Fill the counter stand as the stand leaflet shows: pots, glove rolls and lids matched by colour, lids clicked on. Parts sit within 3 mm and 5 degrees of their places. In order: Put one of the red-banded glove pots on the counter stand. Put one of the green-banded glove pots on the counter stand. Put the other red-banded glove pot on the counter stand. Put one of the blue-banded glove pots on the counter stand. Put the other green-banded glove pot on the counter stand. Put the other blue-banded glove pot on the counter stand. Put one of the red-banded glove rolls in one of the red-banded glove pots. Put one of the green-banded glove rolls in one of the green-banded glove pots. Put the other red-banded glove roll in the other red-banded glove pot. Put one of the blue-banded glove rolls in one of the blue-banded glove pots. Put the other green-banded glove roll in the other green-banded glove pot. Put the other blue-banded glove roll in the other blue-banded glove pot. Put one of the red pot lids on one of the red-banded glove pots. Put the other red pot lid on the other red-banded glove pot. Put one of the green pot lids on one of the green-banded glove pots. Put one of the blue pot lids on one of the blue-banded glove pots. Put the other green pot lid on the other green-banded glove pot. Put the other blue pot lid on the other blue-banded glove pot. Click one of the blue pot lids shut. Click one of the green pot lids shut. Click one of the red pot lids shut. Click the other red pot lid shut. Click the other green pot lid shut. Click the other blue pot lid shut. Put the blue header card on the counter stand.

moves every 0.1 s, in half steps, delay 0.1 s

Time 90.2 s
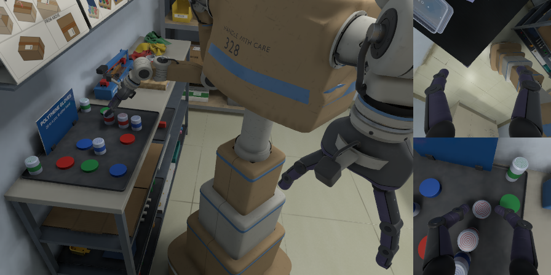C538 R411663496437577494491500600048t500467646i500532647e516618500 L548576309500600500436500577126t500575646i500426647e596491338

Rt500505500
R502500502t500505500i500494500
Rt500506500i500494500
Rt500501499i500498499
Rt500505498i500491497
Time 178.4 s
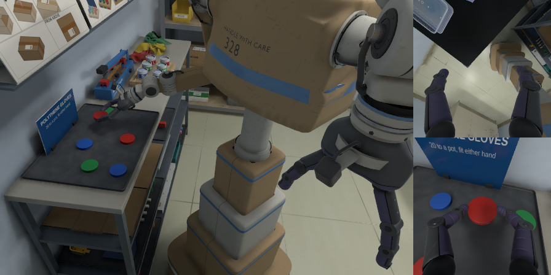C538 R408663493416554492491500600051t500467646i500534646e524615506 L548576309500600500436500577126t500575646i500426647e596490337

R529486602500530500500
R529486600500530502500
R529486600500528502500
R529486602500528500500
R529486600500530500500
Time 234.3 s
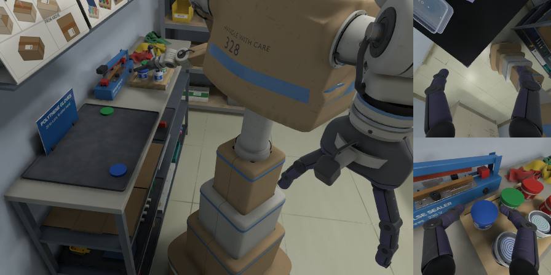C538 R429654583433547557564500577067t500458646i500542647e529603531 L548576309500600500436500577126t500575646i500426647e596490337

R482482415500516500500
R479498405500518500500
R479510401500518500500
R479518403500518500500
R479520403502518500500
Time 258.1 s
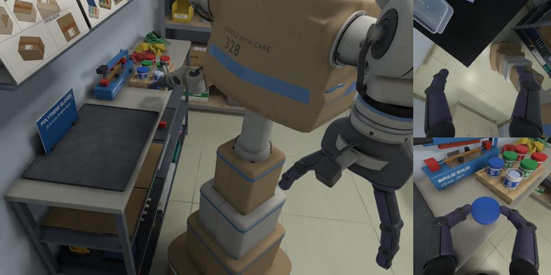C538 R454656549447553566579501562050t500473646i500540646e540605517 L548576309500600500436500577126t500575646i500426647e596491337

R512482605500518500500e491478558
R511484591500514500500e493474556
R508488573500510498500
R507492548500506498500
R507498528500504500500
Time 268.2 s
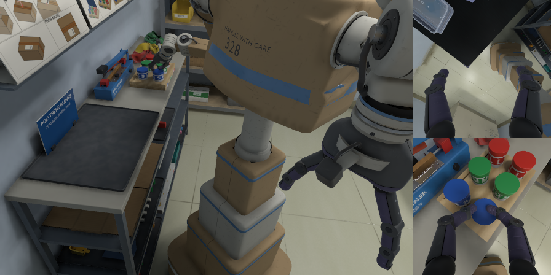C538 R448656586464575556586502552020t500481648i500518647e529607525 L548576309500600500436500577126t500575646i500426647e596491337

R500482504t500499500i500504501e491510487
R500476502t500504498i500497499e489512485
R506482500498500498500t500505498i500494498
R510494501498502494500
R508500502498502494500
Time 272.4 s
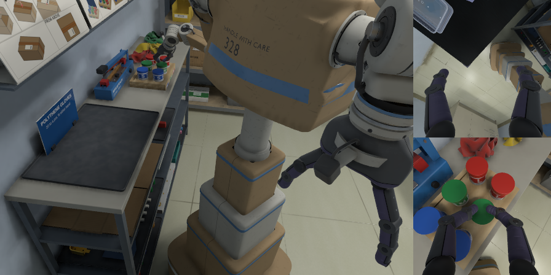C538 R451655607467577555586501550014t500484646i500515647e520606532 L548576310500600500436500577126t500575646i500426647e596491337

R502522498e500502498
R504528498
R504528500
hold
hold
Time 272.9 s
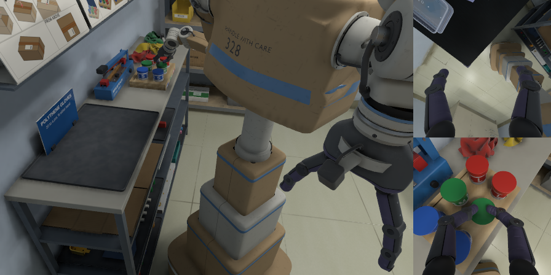C538 R451656607466575557586501550014t500484646i500515646e520606532 L549576309500600501436500577126t500575646i500426647e596491338

Rt500502499i500497499
R504524500t500504499i500495499
R504512498t500502499i500496499
R504496498t500500501i500499500
R504484500t500498501i500501501
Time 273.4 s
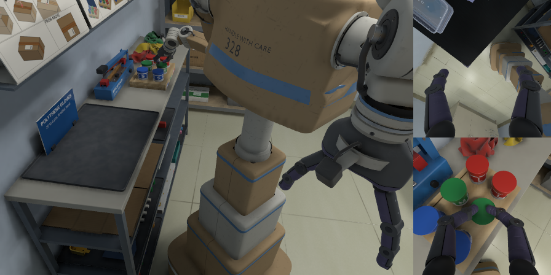C538 R451656607467576556586501550012t500485645i500514645e520606532 L548576309500600500436500577126t500575646i500426647e596491338

R504474508t500499501i500501501
R506474540i500501501
R508484577
R509496595500498500500
R509506591
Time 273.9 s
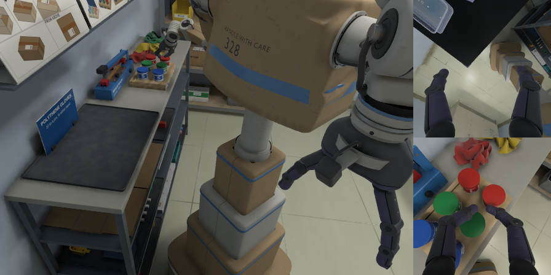C538 R452652618467577555586501550014t500484646i500515646e517603537 L548576309500600500436500577126t500575646i500426647e596491338

R507512556
R503516518
R504518500
R504518498
R504522498
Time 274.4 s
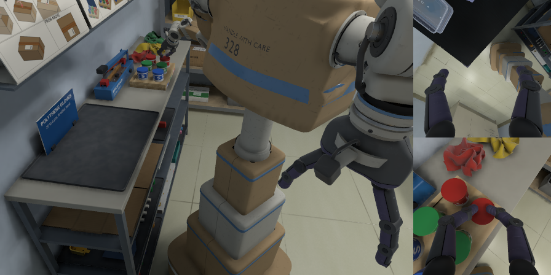C538 R452656628466576555586501551014t500484646i500515646e511597545 L548576309500600500436500577126t500575646i500426647e596491338

R504530498
hold
hold
R504528500t500502499i500497499
Rt500505498i500492497
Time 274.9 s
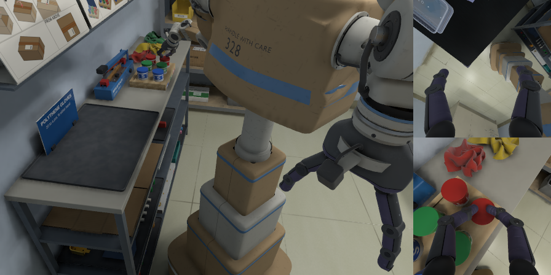C538 R452656628466575557586501551014t500484646i500515646e510598544 L549576309500600501436500577126t500575646i500426647e596491338

Rt500509497i500487496
R506524498t500511496i500484494
R508510500t500506499i500492498e506494504
R512496501t500498501i500506502
R510482501t500493503i500514505
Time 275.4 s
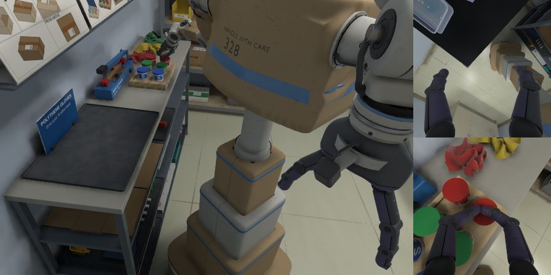C538 R452656628466576555586501551000t500489643i500504642e510597545 L548576309500600500436500577126t500575646i500426647e596491338

R498472502t500495502i500510504
R464474502500498500500
R428484504500496500500
R411496507500496498500
R417504508500496498500
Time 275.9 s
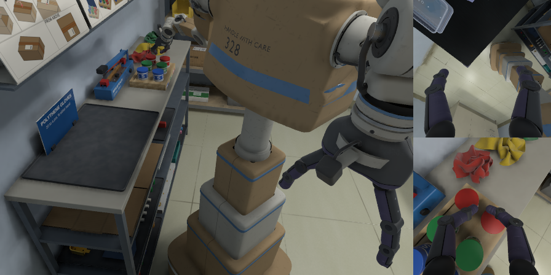C538 R442652629466576555585501553014t500484646i500515646e506595547 L548576309500600500436500577126t500575646i500426647e596491337

R450510505500498500500
R486516501
R504516498
R506518498
R504524498
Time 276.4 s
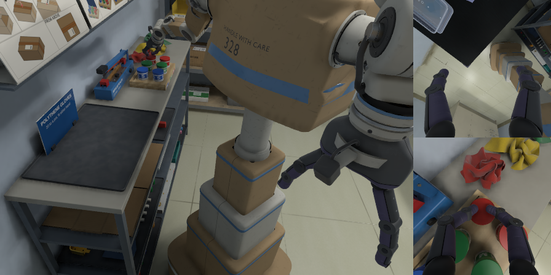C538 R433656630465576554584500554014t500484646i500515646e494592549 L548576309500600500436500577126t500575646i500426647e596491337

R504530498
R506530498t500501500i500496499
Rt500505498i500490497
Rt500510496i500483494
Rt500515494i500476490
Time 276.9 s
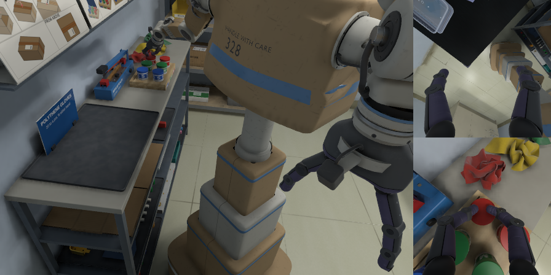C538 R432656630464575555584500554013t500485645i500515645e492591549 L549576309500600501436500577126t500575646i500426647e596490337

R510524501t500514494i500479490
R516510501t500507498i500493496
R516494501t500497502i500506502
R510482501t500492504i500514505
R502472494t500494503i500512505
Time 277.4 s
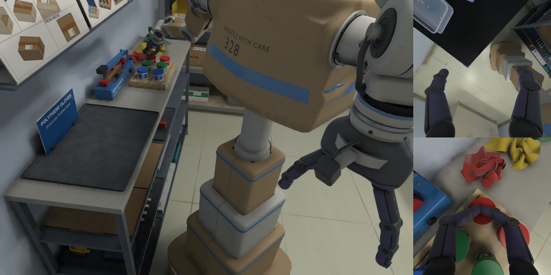C538 R433656630465577554584501554000t500490643i500505642e493592549 L548576310500600500436500577126t500575646i500426647e597491338

R498474458e537524484
R496482420e552544467
R495494404e546550454
R495506408e534542456
R497514442e519524473
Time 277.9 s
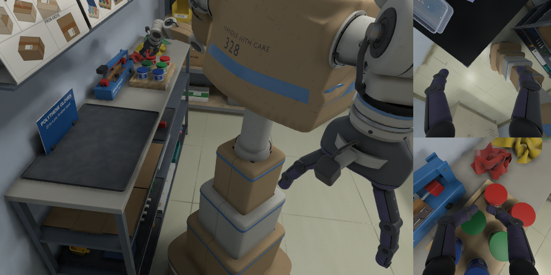C538 R431653611466577554584500554014t500484646i500515647e505602540 L548576309500600500436500577126t500575646i500426647e596491338

R499518482e506506492
R502522500
R504520502
R504524498
R504530500
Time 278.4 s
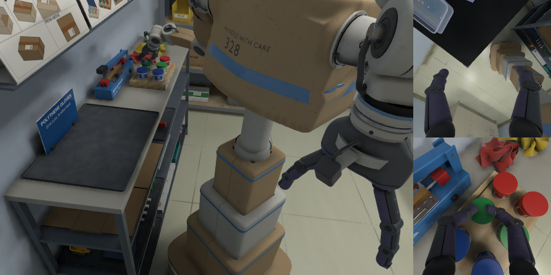C538 R431656609465576555584501554014t500484646i500515646e506603539 L548576309500600500436500577126t500575646i500426647e596491338

R504530500t500502499i500496499
Rt500506498i500490497
Rt500511496i500483494
Rt500517493i500475489
R508528502t500516493i500477488
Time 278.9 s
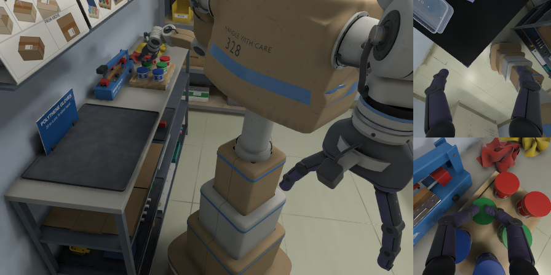C538 R430657608463575555584501554000t500490643i500507643e505603539 L549576309500600500436500577126t500575646i500426647e596491338

R514522503i500484491
R516508503t500505499i500492496
R514492505t500496503i500505503
R508482502t500491504i500514505
R500472492t500494503i500511504
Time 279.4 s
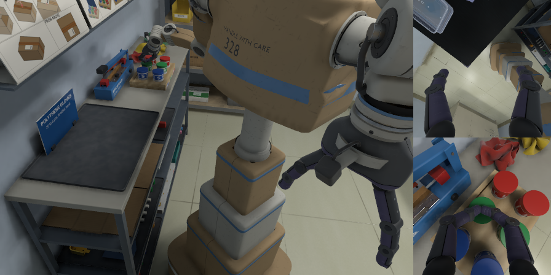C538 R431655609465577554584501554002t500489644i500507644e506603539 L548576310500600500436500577126t500575646i500426647e596491338

R496476456t500496502i500508503
R494484420500498500500e526520471
R495496406e526526457
R496506416500498500500e520524457
R497514448
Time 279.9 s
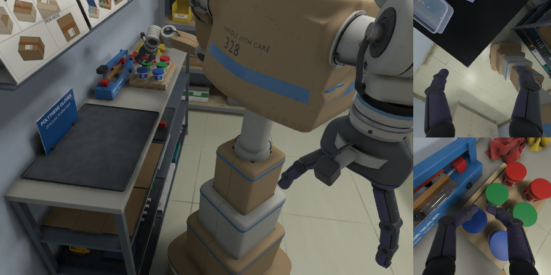C538 R430653592465577554584500554014t500485646i500515647e510608532 L548576309500600500436500577126t500575646i500426647e596491337

R499520484
R502522500
R502520502
R504526500
R504532502i500499500
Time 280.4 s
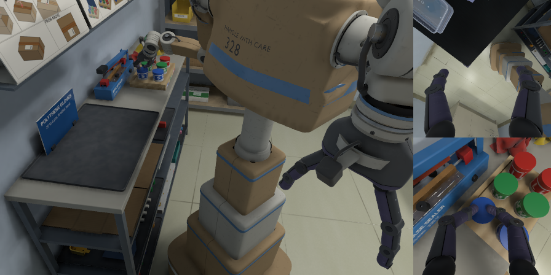C538 R429656587463576554584501555014t500485646i500516646e512609530 L549576309500600501436500577126t500575646i500426647e596490337

hold
hold
Rt500504498i500493498
R506530502t500509497i500487496
R506526502t500510496i500484494
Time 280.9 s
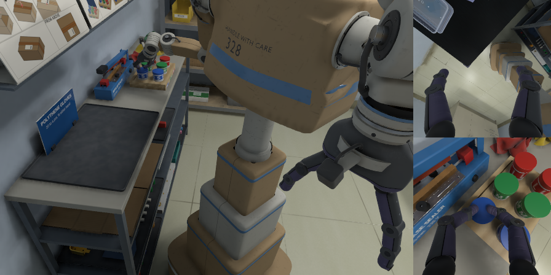C538 R429656587463575555584501555014t500485645i500516645e512609530 L549576309500600500436500577126t500575646i500426647e596490338

R506512502t500507498i500489497
R512494505t500497501i500504502
R510474505t500493503i500513505
R504460504t500492503e494502500
R502472500e496500504
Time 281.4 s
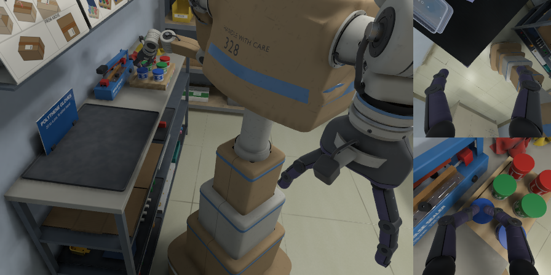C538 R429653588464577553584501555010t500485645i500512645e512610529 L548576310500600500436500577126t500575646i500426647e596491338

R502488500
hold
hold
R498496492500494502500t500502500i500499500
R495494480502486506500
